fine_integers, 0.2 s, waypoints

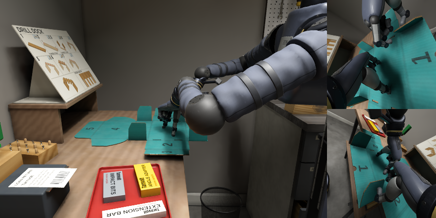R 430 -183 19, 7 12 -99, 50 85 14, 29, tips 16 16 107, 16 77 107, 6 44 74, -10 40 66, -22 39 59. L 496 -78 -5, 17 9 -98, -57 82 -2, 60, tips 12 7 124, 13 -91 127, 6 -45 63, -10 -43 56, -22 -42 51. Base. Camera 333 835 339, 19 -94 -27, -98 -20 0
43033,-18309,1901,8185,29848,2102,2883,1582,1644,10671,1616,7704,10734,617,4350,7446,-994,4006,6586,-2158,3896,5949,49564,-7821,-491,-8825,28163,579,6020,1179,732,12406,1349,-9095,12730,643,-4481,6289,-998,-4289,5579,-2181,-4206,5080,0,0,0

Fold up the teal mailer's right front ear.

42891,-16269,-410,8208,29876,2129,2802,1619,1625,10605,1624,7778,10785,620,4367,7399,-998,4008,6592,-2138,3898,5953,49622,-7323,-2328,-8848,28258,774,4553,1495,-982,12687,1583,-8290,12821,641,-4483,6280,-1017,-4317,5614,-2146,-4208,5091,0,0,2
